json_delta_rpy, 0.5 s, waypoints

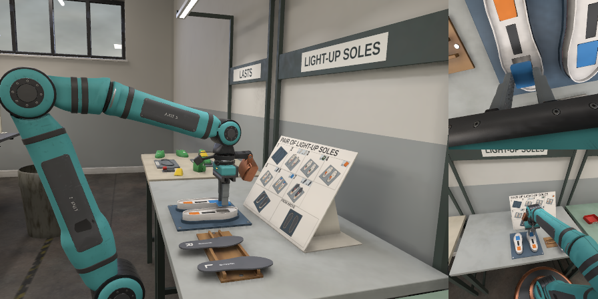R 395 -74 71, 0 0 -100, 39 92 0, 31. Camera -291 -914 398, 62 77 -15, 78 -63 2

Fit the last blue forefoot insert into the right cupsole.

{"arm": {"position": {"x": 0.3, "y": -0.1, "z": -26.0}, "grip": 0.24}}
